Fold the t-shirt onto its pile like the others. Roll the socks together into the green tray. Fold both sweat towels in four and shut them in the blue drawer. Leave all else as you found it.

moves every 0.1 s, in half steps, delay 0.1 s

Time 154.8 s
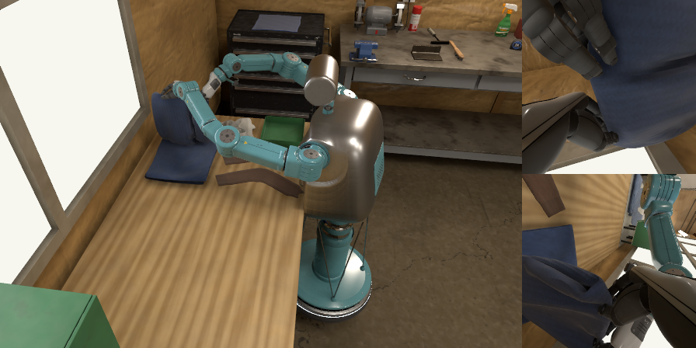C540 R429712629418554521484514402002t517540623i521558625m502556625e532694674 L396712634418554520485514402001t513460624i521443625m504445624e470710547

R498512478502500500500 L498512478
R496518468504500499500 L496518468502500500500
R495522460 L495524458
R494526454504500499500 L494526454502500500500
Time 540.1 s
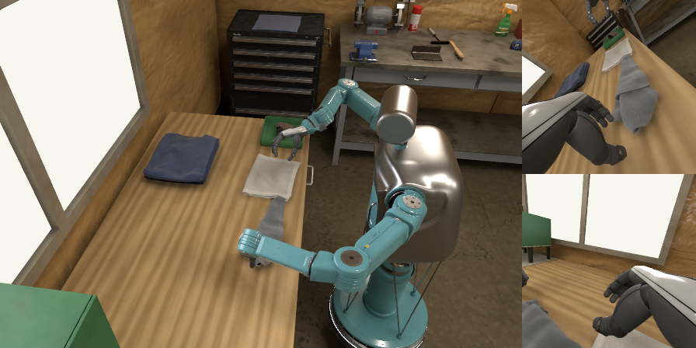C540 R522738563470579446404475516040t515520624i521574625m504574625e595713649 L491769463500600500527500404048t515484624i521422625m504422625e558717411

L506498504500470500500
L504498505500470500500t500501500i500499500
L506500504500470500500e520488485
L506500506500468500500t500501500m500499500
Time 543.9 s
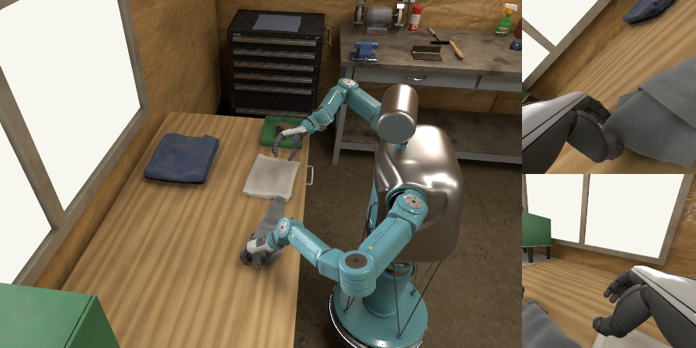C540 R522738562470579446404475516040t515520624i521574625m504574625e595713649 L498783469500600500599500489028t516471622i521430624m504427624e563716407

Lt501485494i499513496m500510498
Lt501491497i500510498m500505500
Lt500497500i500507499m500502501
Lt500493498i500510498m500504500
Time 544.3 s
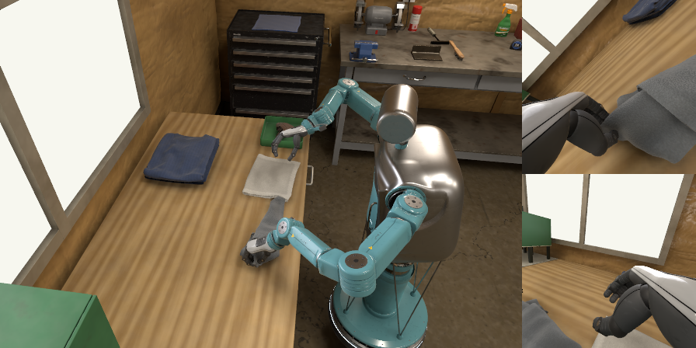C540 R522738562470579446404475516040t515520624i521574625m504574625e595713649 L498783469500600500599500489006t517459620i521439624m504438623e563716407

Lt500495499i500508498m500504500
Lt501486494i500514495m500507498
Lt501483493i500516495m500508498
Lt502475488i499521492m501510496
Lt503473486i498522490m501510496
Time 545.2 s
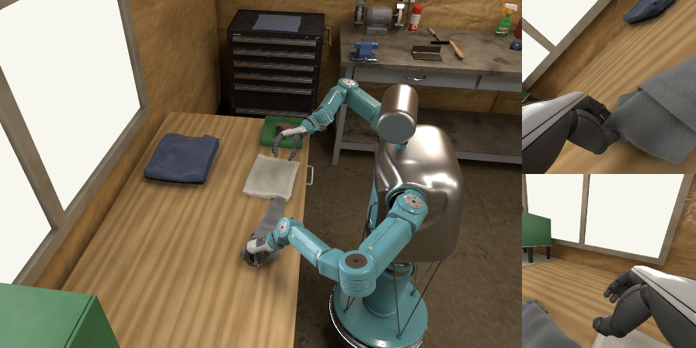C540 R522738562470579446404475516040t515520624i521574625m504574625e595713649 L498783469500600500599500489002t517459622i522441625m505442624e563716407

Li499525489
Lt503469484m501512495
Lt503469483i497525488
Li500526488
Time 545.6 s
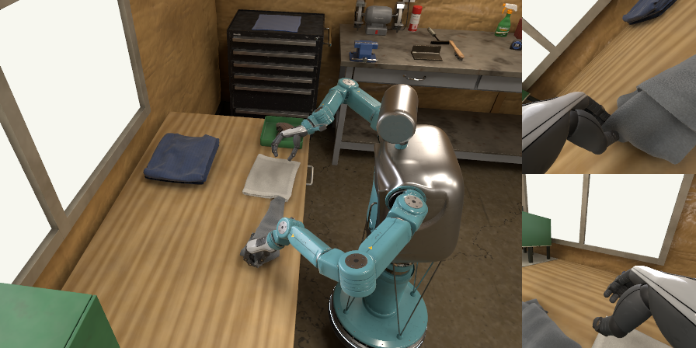C540 R522738562470579446404475516040t515520624i521574625m504574625e595713649 L498783469500600500599500489002t516459622i520441625m504443624e563716407

Lt504468482m500512494
hold
Lm499513494
Li499526487
L500498500
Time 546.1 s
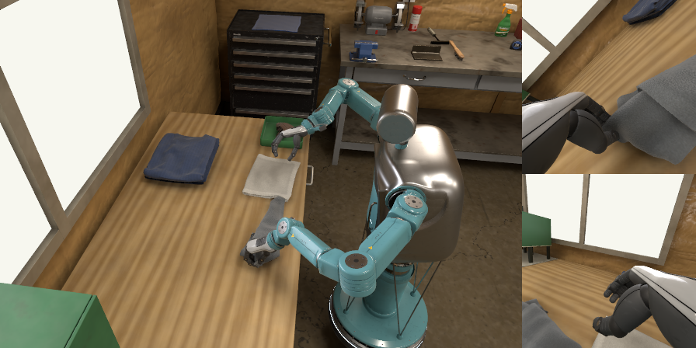C540 R522738563470579446404475516040t515520624i521574625m504574625e595713649 L498783469500600500599500489002t516459622i521442625m504443625e563716407

L500492500t504467482i499527487
L501484502
L501476502
L501468504
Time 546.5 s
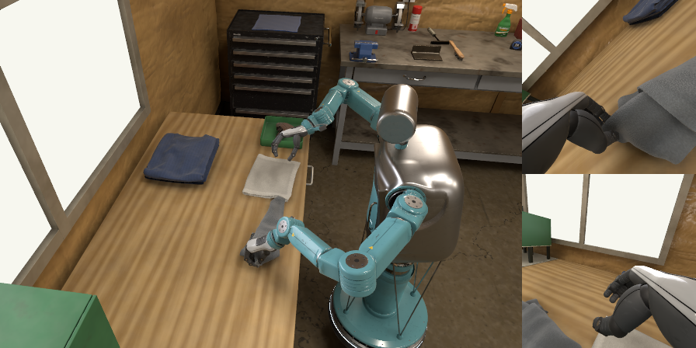C540 R522738562470579446404475516040t515520624i521574625m504574625e595713649 L498782469500600500599500489001t516459622i520442626m502444625e563716407

L502464506e499482503
L503462508e499480503
L503460509e498480505
L504456511
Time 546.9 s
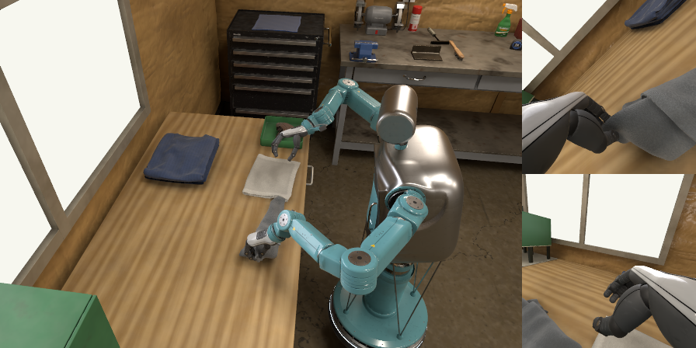C540 R522738562471579446404475516040t515520624i521574625m504574625e595713649 L498774470500600500599500489001t516459623i520442626m502444625e563713407

L505452513
L505452515501502504500
L507450519502502506500
L509446520501502508500
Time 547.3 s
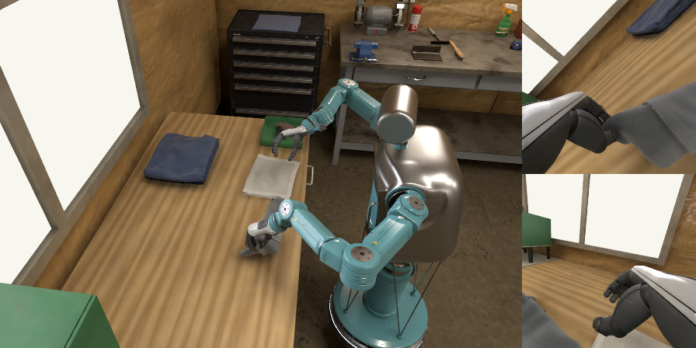C540 R522738563470579446404475516040t515520624i521574625m504574625e595713649 L499765473499600500599501489001t516459623i520442626m502444625e563709408

L510444524501504510500
L511444526501504510500
L511444526502502512500
L511444526502502512500e502476506
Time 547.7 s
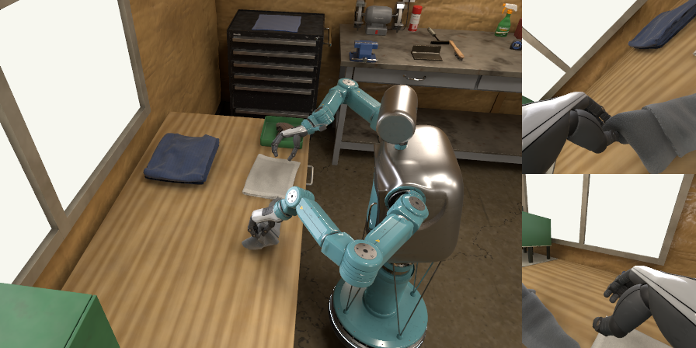C540 R522738562470579446404475516040t515520624i521574625m504574625e595713649 L501753477492600501599508486001t516459623i520441626m502444625e563706408

L512444528502504512500
L512446528502502512500
L512448528502502512500
L509452526502502512500
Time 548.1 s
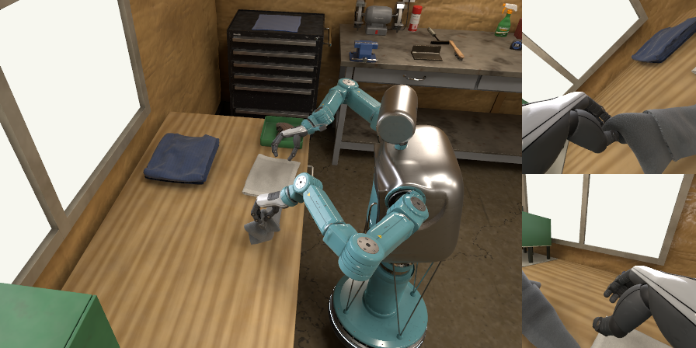C540 R522738562470579446404475516040t515520624i521574625m504574625e595713649 L503741483483599503597517485001t516459622i520441626m502444625e563701410

L509452526502500512500
L509454526502500512500
L510454528502500512500
L508456529502500512500e494472519
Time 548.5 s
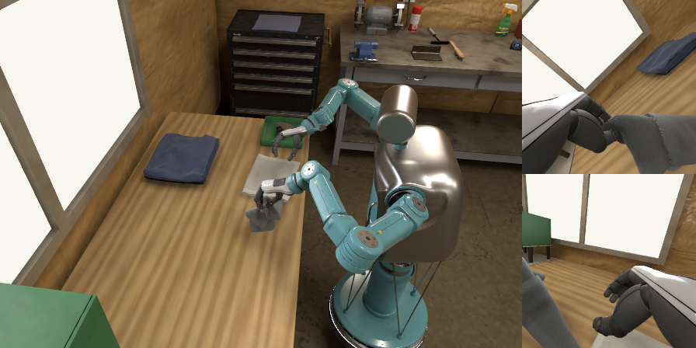C540 R522738562470579446404475516040t515520624i521574625m504574625e595713649 L505731489475597504595526485001t516458622i520441626m502444625e561697412

L508456529502500512500i499528486
L509462526501500510500m502513494
L508468523501500510500
L505478515t504467482
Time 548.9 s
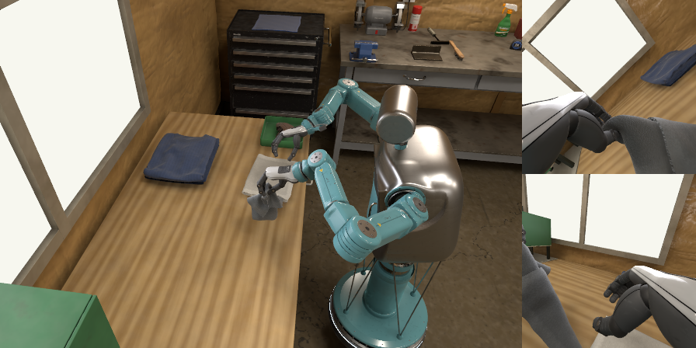C540 R522738563470579446404475516040t515520624i521574625m504574625e595713649 L506722495467594505593534485001t516458622i521441626m502444625e560692416

L504486511501500504500
hold
hold
Li499529486
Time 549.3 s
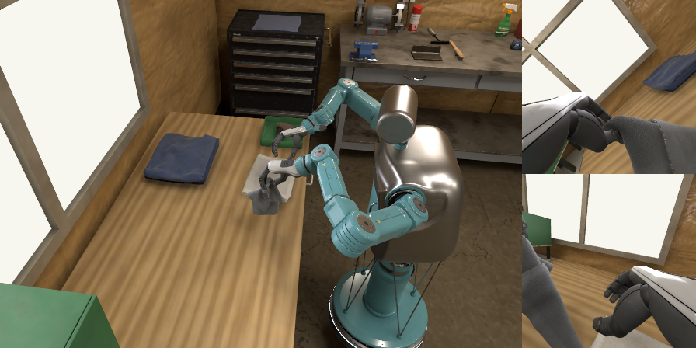C540 R522738562470579446404475516040t515520624i521574625m504574625e595713649 L507719497463593506592537486001t516458623i521441626m502444625e559690418

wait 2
Lm503513493
L500498500
hold
Lt504466481
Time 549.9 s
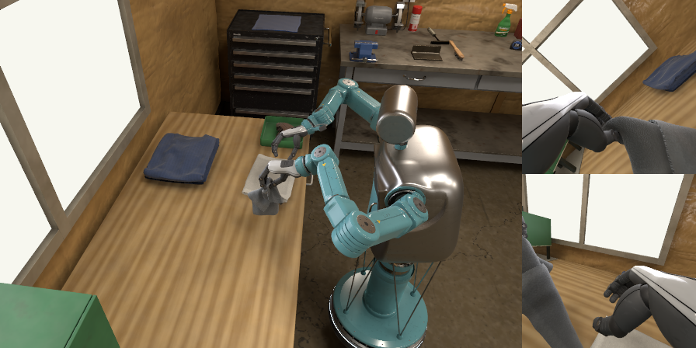C540 R522738562470579446404475516040t515520624i521574625m504574625e595713649 L507719497464593506592537486001t516458623i520441626m504444625e559690418

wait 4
R501500502 L499498504
R502500506 L501496508501502502500
R503500514 L503492516501504502500
R505500520 L505490521501506502500
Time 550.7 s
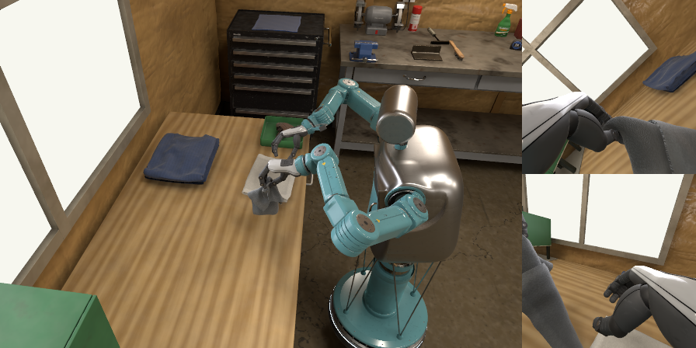C540 R522738563470579446404475516040t515520624i521574625m504574625e595713650 L507718498463593506592537485001t516458623i520441626m504444625e559690419

R507500525 L505486528501508502500
R507500527 L505484532501510502500
R508500529 L505484534501512502500e495486517
R507500527 L505484534501514502500e497486516
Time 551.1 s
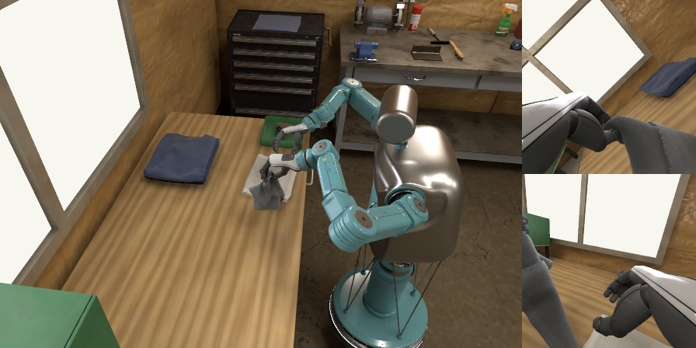C540 R524738568470579446404475516040t515520624i521574625m504574625e600714652 L508716504463592509590538480001t516458623i520441626m504444625e557688422

R505500528 L507484533499514504500
R505500528 L507484533501514504500
R507500527 L505486534501516502500
R507500527 L505486534501518502500
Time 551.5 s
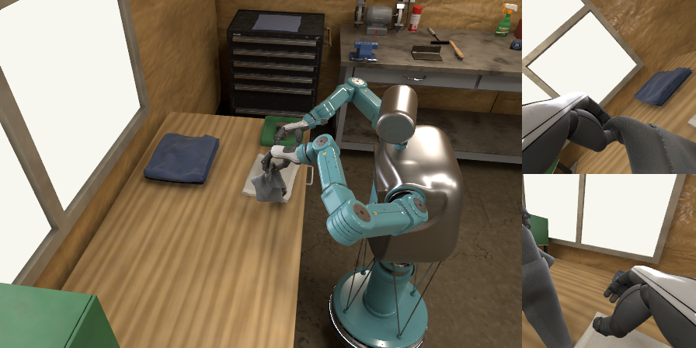C540 R525738574470579446404475516040t515520624i521574625m504574625e606714655 L509712511462591512587540471000t517458623i520441626m504444625e556686425

R507500527 L505484534501518502500
R505500528 L505484534501518502500
R507500525498500501500 L505486534501520502500
R507500527496500501500 L505488534503522501500
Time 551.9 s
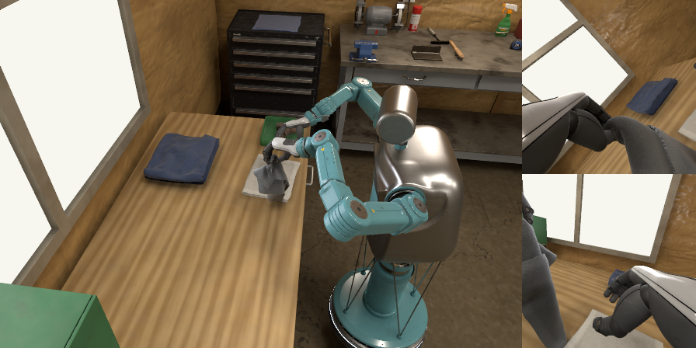C540 R526738579470579446404475516040t515520624i521574625m504574625e612715656 L510709519463591517582541460000t517458623i520441626m504444625e555686428

R507500527496500501500 L505488534503524501500
R507500525494500500500 L505486534500526500500t503467481e496498508
R507500525494500500500 L505486534500528500500
R507502525494500500500 L505486534501528502500
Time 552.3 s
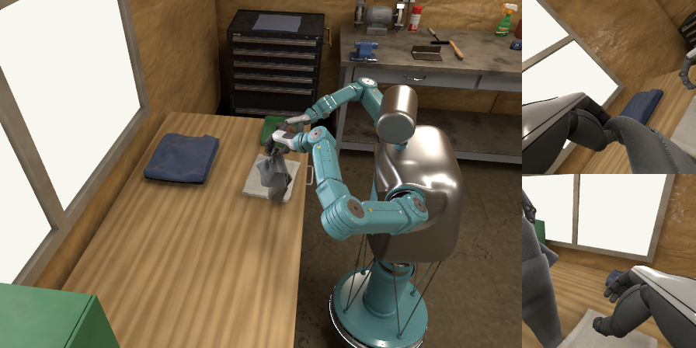C540 R528738585470577443405475517040t515520624i521574625m504574625e619716658 L511707526466591524574542447000t518458623i520441626m504445625e553686429

R506502523494500502500 L504488530503526501500
R505500520494500502500 L503490527502524499500
R503500514 L502494518500518500500
R503500508497500499500 L502496512500510500500
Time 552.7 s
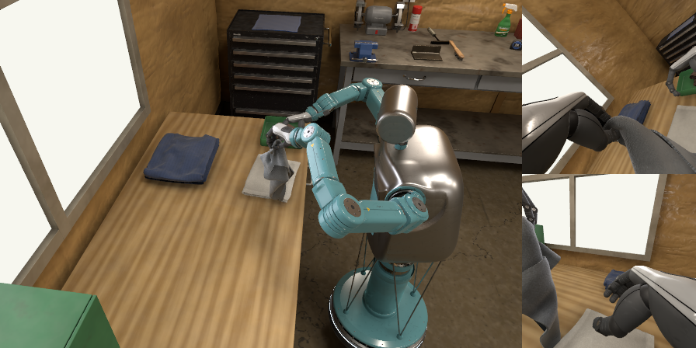C540 R529738589469574440405475518040t515520624i521574625m504574625e625717659 L512704533471591531563542434000t518458623i520441626m504446625e552687431

R501500504 L499498504502504499500
hold
L500500500
R500500500
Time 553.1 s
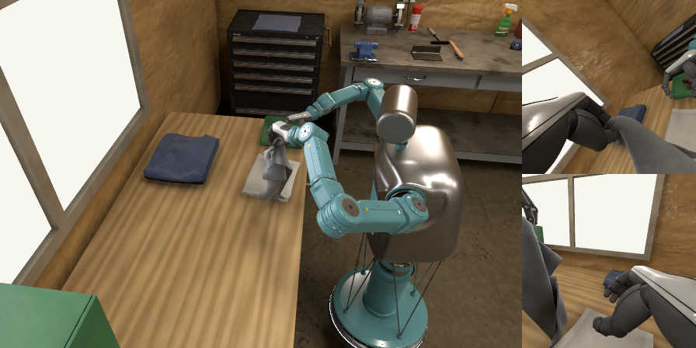C540 R529738591470573439405476518040t515520624i521574625m504574625e626717659 L513704534472590532559543432000t518458623i520441626m504446624e551688432

hold
hold
hold
hold
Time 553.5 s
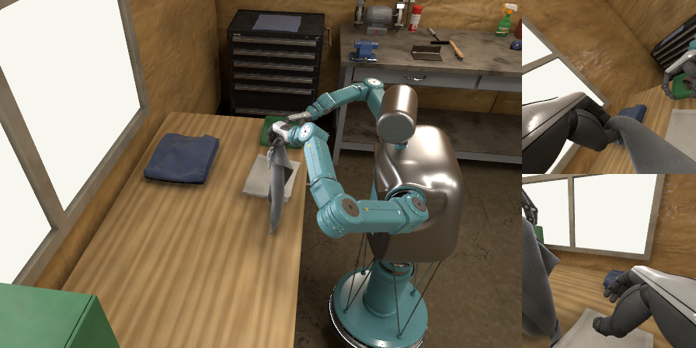C540 R529738591470573439405476518040t515520624i521574625m504574625e626717659 L513704535472590532559543432000t518458623i520441626m504446624e551688432

hold
hold
hold
hold
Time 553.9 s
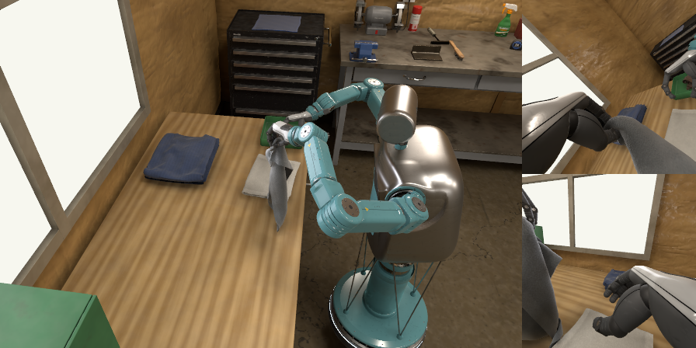C540 R529738591470573439405476518040t515520624i521574625m504574625e626717659 L513704535472590532559543432000t518458623i520441626m504446624e551688432

hold
hold
hold
hold
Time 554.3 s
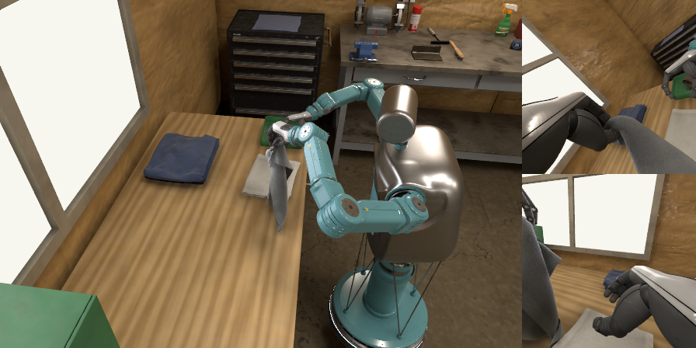C540 R529738591470573439405476518040t515520624i521574625m504574625e626717659 L513704535472590532559543432000t518458623i520441626m504446624e551688432

hold
hold
hold
hold
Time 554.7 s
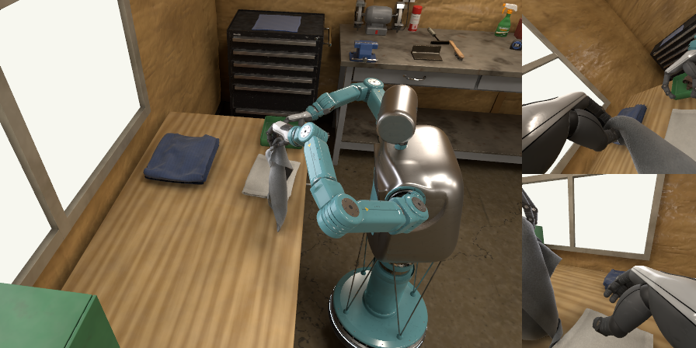C540 R529738591470573439405476518040t515520624i521574625m504574625e626717659 L513704535472590532559543432000t518458623i520441626m504446624e551688432

hold
hold
hold
hold
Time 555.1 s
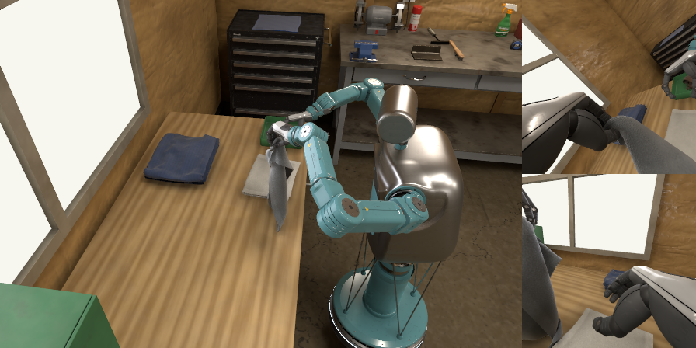C540 R529738591470573439405476518040t515520624i521574625m504574625e626717659 L513704535472590532559543432000t518458623i520441626m504446624e551688432

hold
hold
hold
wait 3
L500500500497504499500
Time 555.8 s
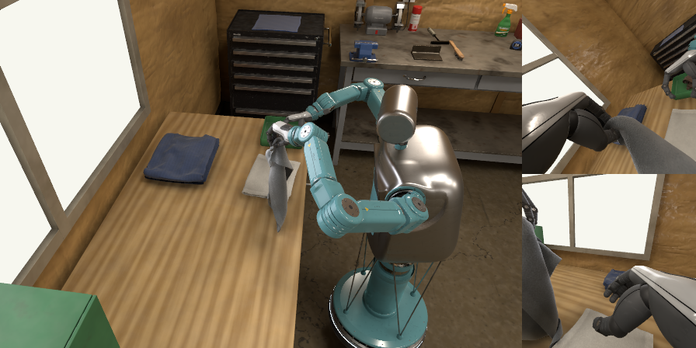C540 R529738591470573439405476518040t515520624i521574625m504574625e626717659 L513704535472590532559543432000t518458623i520441626m504446624e551688432

L500500500495508498500
L498498501492514496500
L498498501490520495500
L496498501487524494500
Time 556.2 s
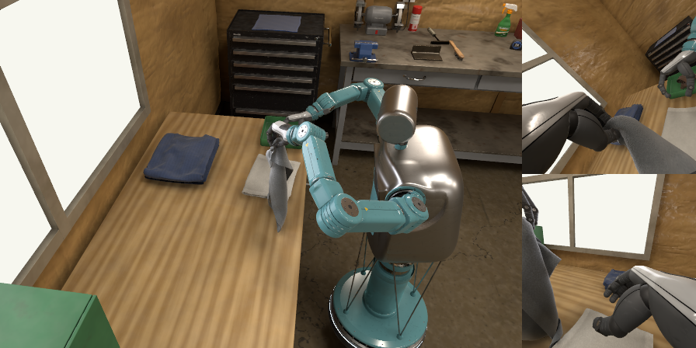C540 R529738591470573439405476518040t515520624i521574625m504574625e626717659 L513704535475592531556539427000t519458623i520441626m504446624e551688432

L497498503487526492500
L498500505484528491500
L499498503485530493500
L499498503485530493500e490496531
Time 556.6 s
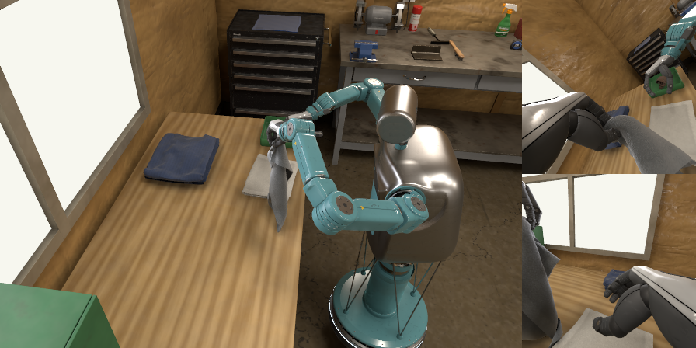C540 R529738591470573439405476518040t515520624i521574625m504574625e626717659 L513704535486596525543529415000t519458623i520441626m504447624e548689437

L499498503485528494500
L499498504483528495500
L499500504483530495500
L499498504484530497500
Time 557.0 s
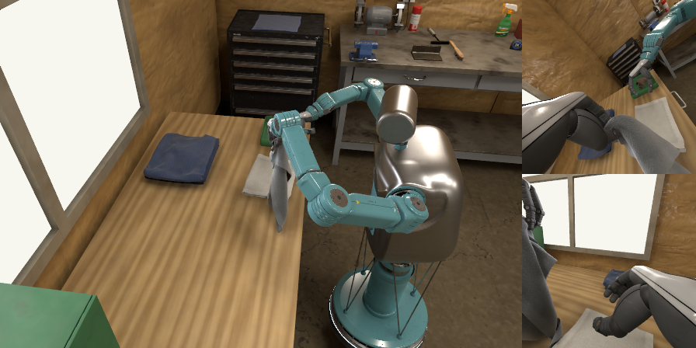C540 R529738591470573439405476518040t515520624i521574625m504574625e626717659 L513703535495599516525517405000t520458623i520441626m504447624e546689444

L499498504484528497500t501467481
L499498504485528499500
L499500504485528499500
L501500502485528499500
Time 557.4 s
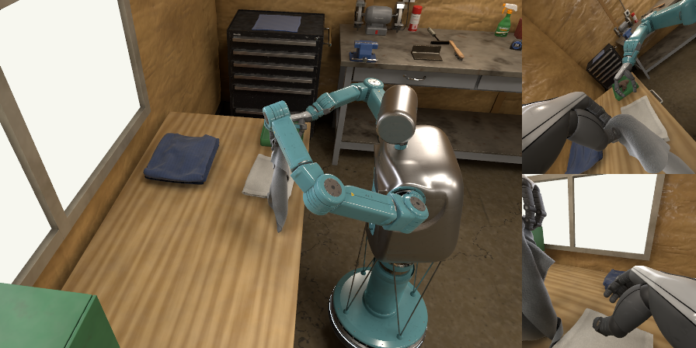C540 R529738591470573439405476518040t515520624i521574625m504574625e626717659 L513703536499600506504506400000t520458623i520441626m504448623e543688454

L501498504485528501500
L501498504484530503500
L501498504484530503500
L501498504485528505500
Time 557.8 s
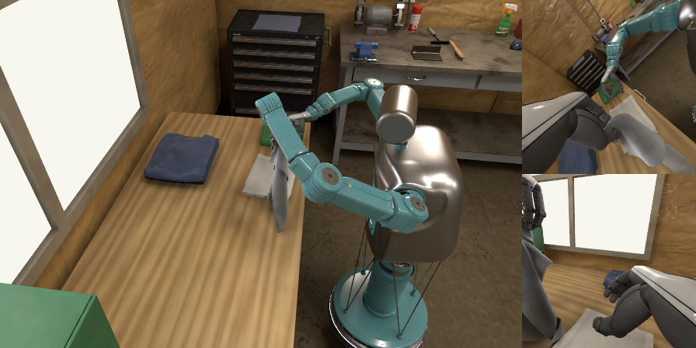C540 R529738591470573439405476518040t515520624i521574625m504574625e626717659 L513703536499600495483495402000t521458623i520442626m504448623e543687465

L502498506485528505500
L502500506484530508500
L502500506484530508500
L503498503484530510500
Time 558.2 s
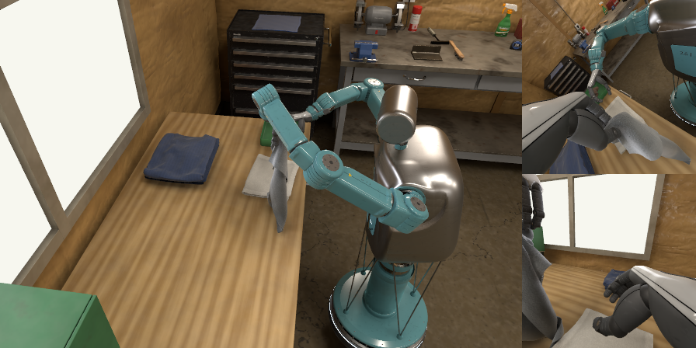C540 R529738591470573439405476518040t515520624i521574625m504574625e626717659 L513703536493599485463483408000t521458623i520442626m504449623e546684477

L503498503486528509500e524482551
L503498503486528509500
L503498503486530509500
L503500503486530509500
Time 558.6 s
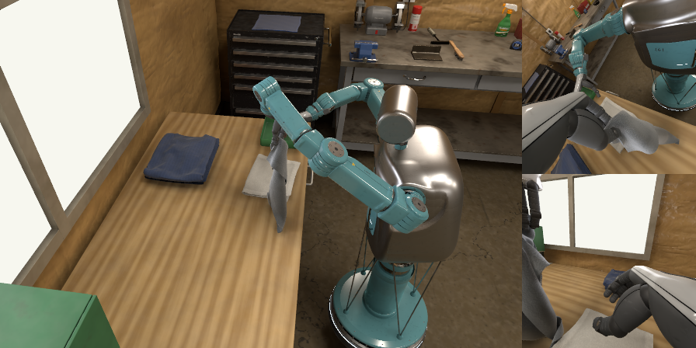C540 R529738591470573439405476518040t515520624i521574625m504574625e626717659 L513702537482596478447472420000t521457623i520442626m504449623e551682488

L503502501488530508500
L502502499490528508500e528494537
L502500499492522507500
L502498499494518506500
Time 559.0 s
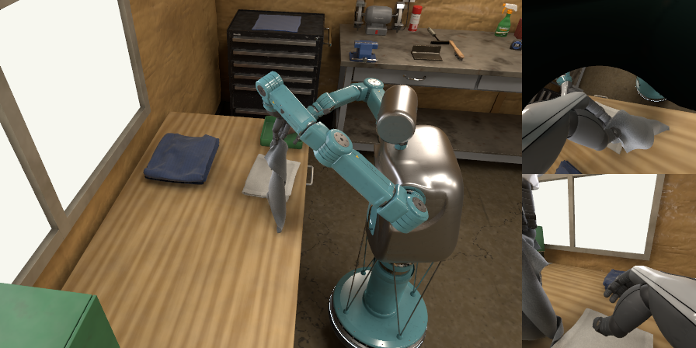C540 R529738591470573439405476518040t515520624i521574625m504574625e626717659 L513703537472593474433462436000t521457623i520442626m504449623e556681498

L504500499495518504500
L501502497494520502500e512498511
L501500497495524504500e513494514
L502498499494530506500
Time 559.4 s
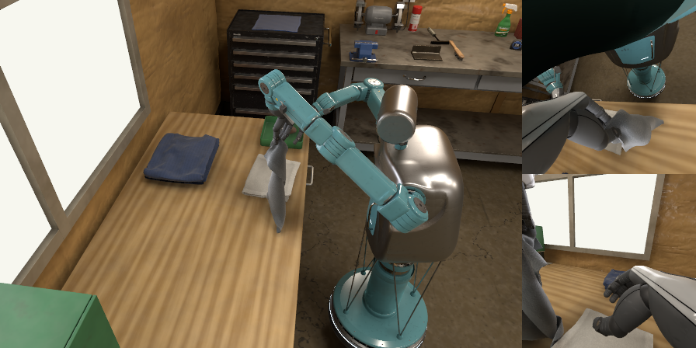C540 R529738591470573439405476518040t515520624i521574625m504574625e626717659 L513703537466591475427458447000t522457623i520442626m504449623e558680500

L502502499493532505500
L499502498495530504500
L501502497496530506500
L503500497496532508500
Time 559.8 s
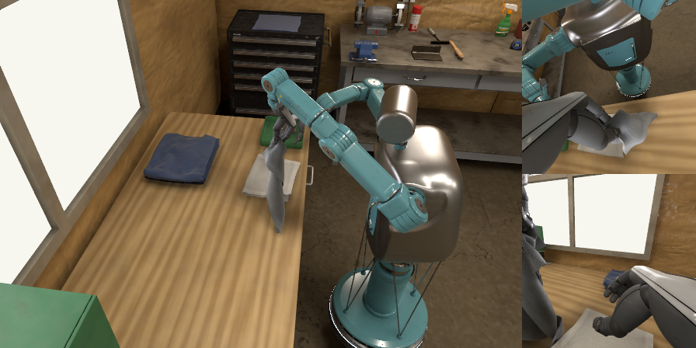C540 R529738591470573439405476518040t515520624i521574625m504574625e626717659 L513702537457588480419453466000t522457623i520442626m504450623e560678502

L503500497498532505500
L501500497498532505500e499482473
L501500497498532507500
L501500497501534508500e495482466
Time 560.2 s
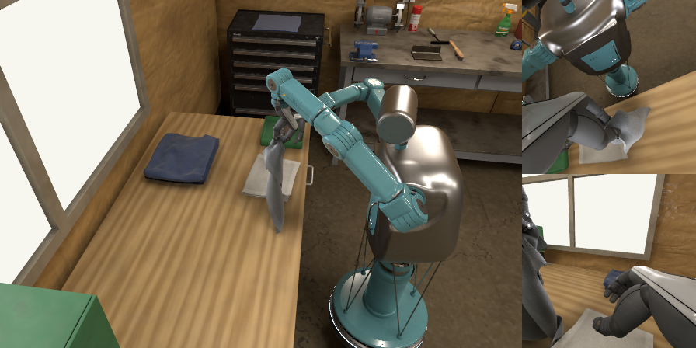C540 R529738591470573439405476518040t515520624i521574625m504574625e626717659 L513702537450586489415449486000t522457623i520442626m504450622e561672496

L503500497500534506500m500508496
L501500497502534506500e491492467
L501500497502532506500
L501500496502532506500t499467481i499528486e484502465
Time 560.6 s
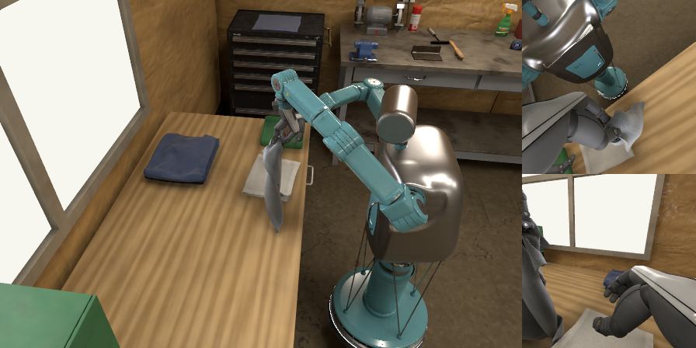C540 R529738591470573439405476518040t515520624i521574625m504574625e626717659 L513702537444583502417444506000t522457623i520442626m503451622e560669489

L501500496502534506500
L499500496504534505500
L499500496503532503500i498529486
L501500497503528503500
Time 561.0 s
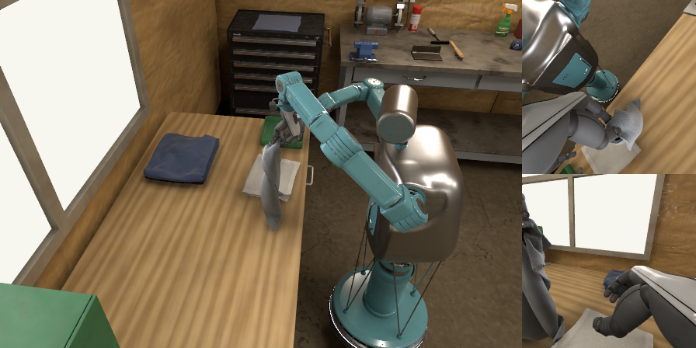C540 R529738591470573439405476518040t515520624i521574625m504574625e626717659 L513702537443580518424440525000t524457623i522442626m503452622e557669481

L499500498503520501500
L499500498503512501500
L500500500500506500500
hold
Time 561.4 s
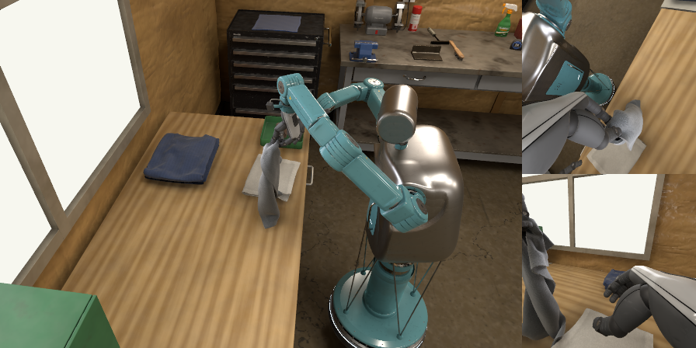C540 R529738591470573439405476518040t515520624i521574625m504574625e626717659 L513702537445579528429438535000t523457623i521442626m503452622e556669478

L500500500
L500500500500500500500
hold
hold
